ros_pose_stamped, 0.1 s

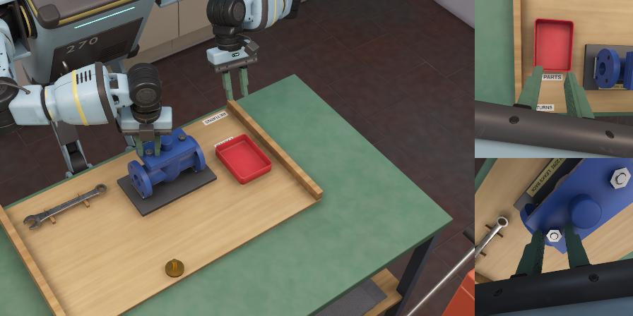R 532 -85 163, 1 0 -100, 51 86 0, 27. L 519 174 209, 39 -6 -92, -17 -99 -1, 30. Base. Camera 1468 -558 1341, -52 41 -75, 57 82 5
right_pose: {position: {x: 0.5316, y: -0.0850, z: 0.1626}, orientation: {x: 0.267, y: 0.964, z: -0.001, w: 0.003}}
right_gripper: {position: 0.0273}
left_pose: {position: {x: 0.5188, y: 0.1736, z: 0.2092}, orientation: {x: 0.976, y: -0.085, z: 0.199, w: 0.014}}
left_gripper: {position: 0.0298}
base: {forward: 0.0000, left: 0.0000, turn_left: 0.000}

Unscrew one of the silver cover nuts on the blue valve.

right_pose: {position: {x: 0.5316, y: -0.0850, z: 0.1616}, orientation: {x: 0.481, y: 0.877, z: -0.001, w: 0.003}}
left_pose: {position: {x: 0.5186, y: 0.1740, z: 0.2086}, orientation: {x: 0.976, y: -0.085, z: 0.199, w: 0.014}}
